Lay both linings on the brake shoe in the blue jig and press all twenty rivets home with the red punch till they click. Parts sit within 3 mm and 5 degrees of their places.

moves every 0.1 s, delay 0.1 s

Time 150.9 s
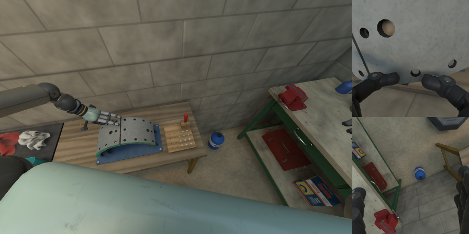C556 R632575285500600499402500518126t500425645i523574647m500574647r477574647e558491289 L397663347538592507407537507027t500523629i523402633m500479631r477403634e360557279 E510556

L556480489500504506500i500495496r500495496
L567487488500504507500
L569495488499505507500r500498499
L569503488499505507500e521509540
L568509488499504507500e528511546
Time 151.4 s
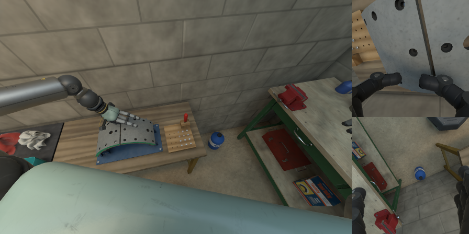C556 R631575285500600499402500518126t500425645i523574647m500574647r477574647e558491290 L430658342527596504405526515022t500521629i523397629m500481631r477397629e365559290 E510556

L566515487500504507500e535514549
L564520487500505506500e543517550
L563525487500505506500e551521549
L561528489500504506500e558523545
L560532489500504506500
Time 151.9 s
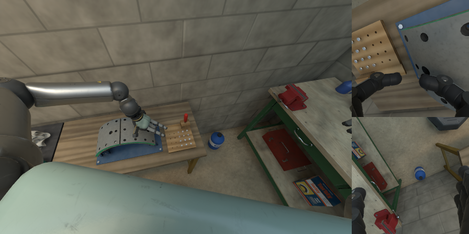C556 R631575285500600499402500518126t500425645i523574647m500574647r477574647e558491289 L464670336515599501404514523022t500521629i523397629m500481631r477397629e390569315 E510556

L557534490500504506500
L556537490500504506500
L555538490500504505500
L554540490500504505500
L550540491501503505500e570526501
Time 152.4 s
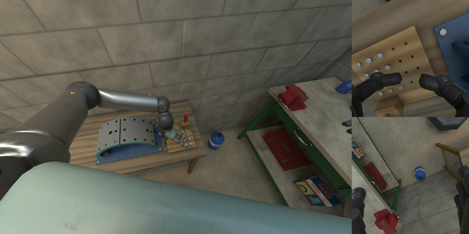C556 R631575285500600499402500518126t500425645i523574647m500574647r477574647e557491289 L494691331504600499405504530022t500521629i523397629m500481631r477397629e427585326 E510556

L540535493501503503500e557520496
L528528495501502502500
L514523497
L504518499
L499510500
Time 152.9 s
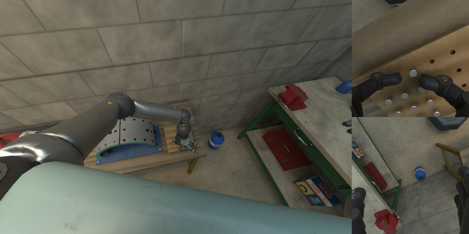C556 R631575285499600499402499518126t500425645i523574647m500574647r477574647e557491289 L507707328499600500405500532022t500521629i523397629m500481631r477397629e446593323 E510556

hold
hold
hold
L499499499
hold
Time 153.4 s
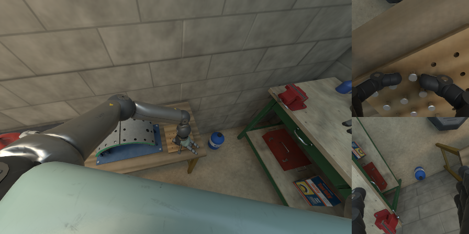C556 R631575285499600499402499518126t500425645i523574647m500574647r477574647e557491289 L507708329500600500405500532022t500521629i523397629m500481631r477397629e446594322 E510556

L498499499
L497499499
hold
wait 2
L499500500t500497500m500504500
Lt500496500m500505500
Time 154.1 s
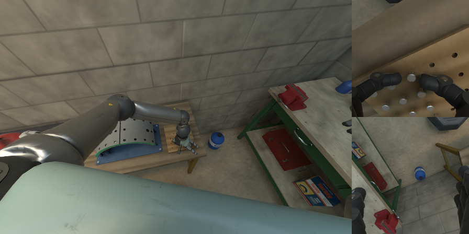C556 R631575285499600499402499518126t500425645i523574647m500574647r477574647e557491289 L507708329500600500405500532021t500520629i523397629m500482631r477397629e446594322 E510556

L500500500t500496500m500505500
Lt500496500m500505500
L499499499t500497500m500505500
Lt500497500m500505500
Lt500496500m500505500
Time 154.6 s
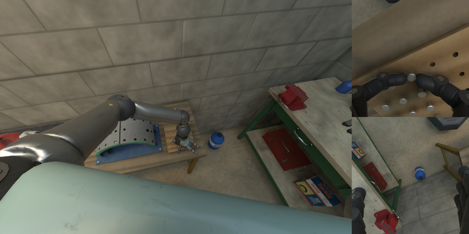C556 R631575285499600499402499518126t500425645i523574647m500574647r477574647e557491289 L507708329500600500405500532008t500515629i523397629m500489631r477397629e446594322 E510556

Lt500500499m500501499
L499499499t500499498i500501501m500504497r500501501
L499498499t500498498i500504503m500505496r500504504
L499496500i500506505m500504498r500506505
L498492500t500497499i500506505m500504499r500507505
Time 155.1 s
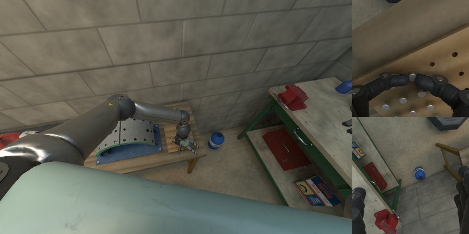C556 R631575285499600499402499518126t500425645i523574647m500574647r477574647e557491289 L507707329500600500405500532006t500515629i523401632m500491630r477401632e446594323 E510556

L495481500i500506505r500506504
L489471501i500506505m500505498r500507505
L471467505500498499500i500504503r500507504
L452468508499496498500i500501501r500507504e447477507
L442468510499495498500
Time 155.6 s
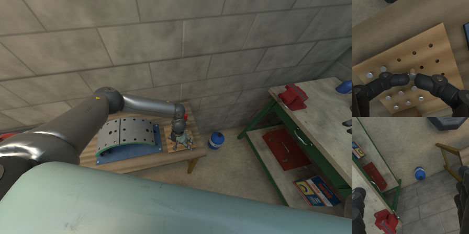C556 R631575285499600499402499518126t500425645i523574647m500574647r477574647e557491289 L495693331501600500404501529005t500514629i523408638m500491631r477412640e429585326 E510556

L442466511499496498500r500503502
L444465511499496498500
L444464511500496498500
L445465510500496498500
L445465510499495498500e451472478
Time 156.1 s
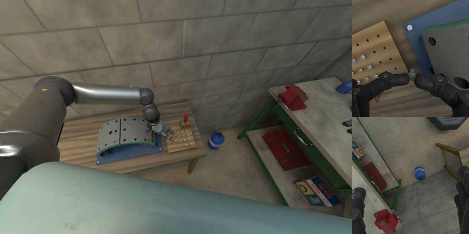C556 R631575285499600499402499518126t500425645i523574647m500574647r477574647e558491289 L465674338506600501403505522005t500514629i523407637m500491631r477415641e397571320 E510556

L445467511499495498500e455472475
L444468512500496498500
L442471512500496498500
L441475512500495498500
L439481512500495498500
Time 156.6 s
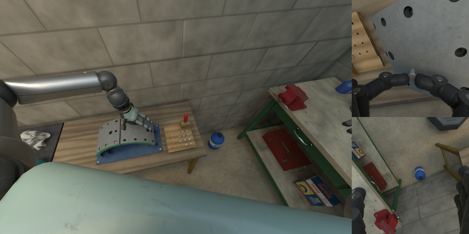C556 R631575285499600499402500518126t500425645i523574647m500574647r477574647e558491289 L434658345510600501401510513005t500514629i523407637m500491631r477415641e374559303 E510556

L439486513500495498500
L444495512500495498500
L454503510500496499500
L472510506
L491514502500499500500
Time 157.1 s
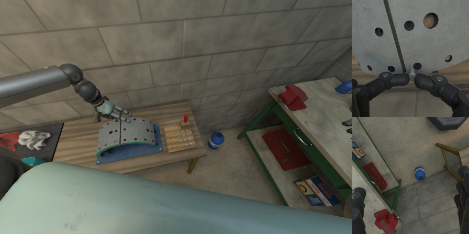C556 R631574285500600499402500518126t500425645i523574647m500574647r477574647e558491289 L408657351513599501401513506005t500514629i523407637m500491631r477415641e366557291 E510556

L500510500
hold
hold
hold
hold
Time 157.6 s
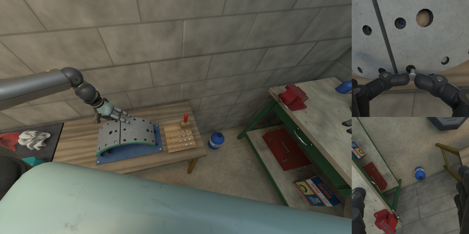C556 R631575285500600499402500518126t500425645i523574647m500574647r477574647e558491289 L407660351513599501401513505005t500514629i523407637m500491631r477415641e366558292 E510556

hold
L502499499
L503499499
hold
hold
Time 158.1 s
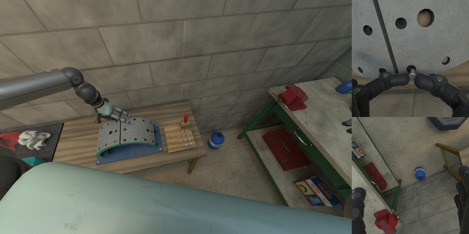C556 R631575285500600499402500518126t500425645i523574647m500574647r477574647e558491289 L407660351513599501401513505005t500514629i523407637m500491631r477415641e366558292 E510556

hold
L501500498
L502502498
L503504499
L502504499e503499505
L501504498
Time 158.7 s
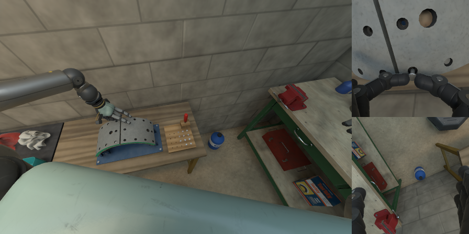C556 R631575285500600499402500518126t500425645i523574647m500574647r477574647e558491289 L408662351513599501401513505005t500514629i523407637m500491631r477415641e367558293 E510556

L501503499
L501504498
L501504499
L501504499
L501504499
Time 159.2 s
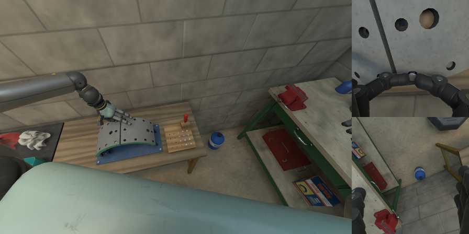C556 R631575285500600499402500518126t500425645i523574647m500574647r477574647e558491289 L408665351513599501401513505005t500514629i523407637m500491631r477415641e367559293 E510556

L501503499
L501502499
L501499499
hold
L501499499
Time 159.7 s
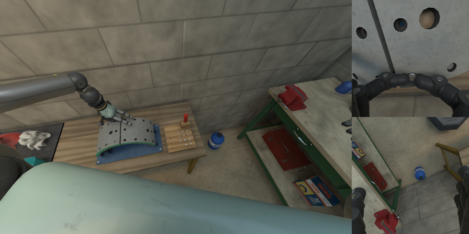C556 R631575285500600499402500518126t500425645i523574647m500574647r477574647e558491290 L408665352513599501401512505005t500514629i523407637m500491631r477415641e368560294 E510556

hold
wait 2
L501500498t500498499m500503498
Lt500499500m500501500
Lt500501500m500499500
L501501499
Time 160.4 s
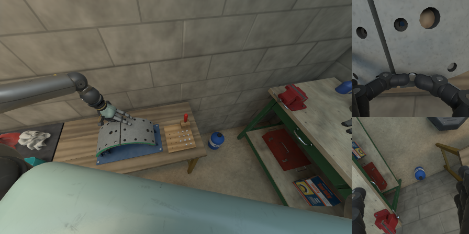C556 R631575285500600499402500518126t500425645i523574647m500574647r477574647e558491289 L408665351513599501401513505006t500514629i523407637m500491631r477415641e367560294 E510556

Lt500502500m500498500
Lt500503500
Lt500506501m500494501
L501499498t500510502i500495496m500488501r500492495
L500497498t500510502i500494495m500487501r500488492
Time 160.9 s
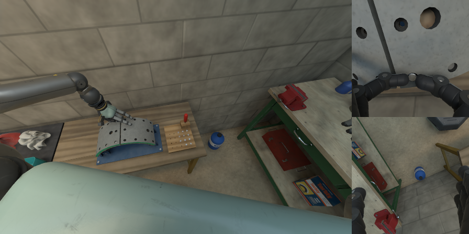C556 R631575285500600499402500518126t500425645i523574647m500574647r477574647e558491290 L408665351513599501401513505011t500517628i523407637m500489630r477415641e368560294 E510556

L501493498t500508501i500494495r500486491
L506484498i500494495m500499500r500490493
L514477496500501500500t500498500m500502500r500494495
L535482493500503502500t500495500i500497497m500503500r500497497
L556494491500505503500
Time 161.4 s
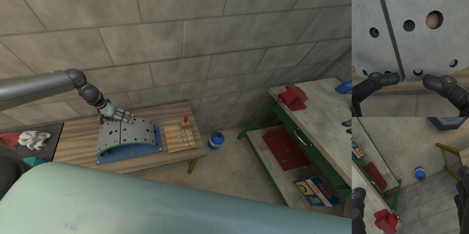C556 R631575285500600499402500518126t500425645i523574647m500574647r477574647e558491289 L413659350512599501401512506027t500524629i523398630m500480631r477399631e368558295 E510556

L566505490500506503500i500499499
L566513490500505503500i500496497r500498498e533510538
L562519491500505502500
L561523491500505502500i500498498
L559528490500505502500r500495496
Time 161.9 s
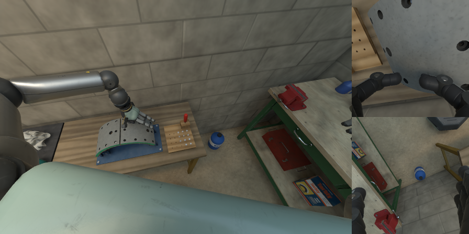C556 R631575285500600499402500518126t500425645i523574647m500574647r477574647e558491289 L446665346508600500402507517022t500520629i523397629m500481631r477402634e386565313 E510556

L557531490501505502500
L556533491501504502500r500496496e553523525
L555534491500504502500r500497497
L555535492500505502500r500497497
L554537492501505502500
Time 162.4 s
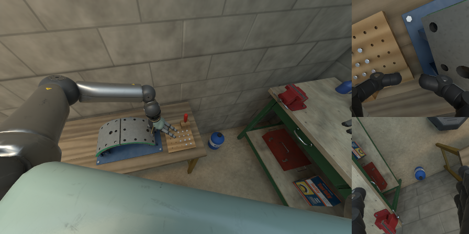C556 R631575285500600499402500518126t500425645i523574647m500574647r477574647e558491289 L478683341503600499403503525021t500520629i523397629m500481631r477401632e416579326 E510556

L553536493501504502500
L551534492501504501500
L540529493501504501500r500496496
L528525495e539513494
L514520498
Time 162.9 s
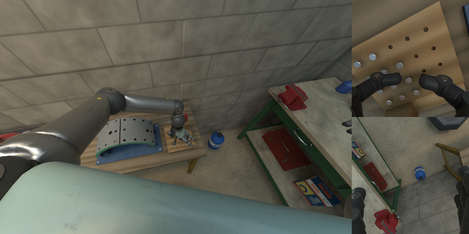C556 R631575285499600499402500518126t500425645i523574647m500574647r477574647e557491289 L503702337499600500405500532021t500520629i523397629m500481631r477400631e444591324 E510556

L504516499
L499509500
hold
hold
L499499499
